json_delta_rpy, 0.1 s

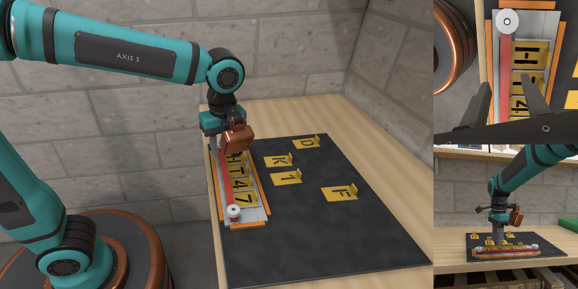R 479 235 79, 0 1 -100, 82 57 0, 41. Camera 605 -293 507, -21 77 -60, 97 24 -3

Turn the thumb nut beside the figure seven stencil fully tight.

{"arm": {"position": {"x": 3.8, "y": -10.6, "z": 0.0}, "rotation": {"roll": 0.3, "pitch": -0.3, "yaw": 10.4}, "grip": 0.39}}
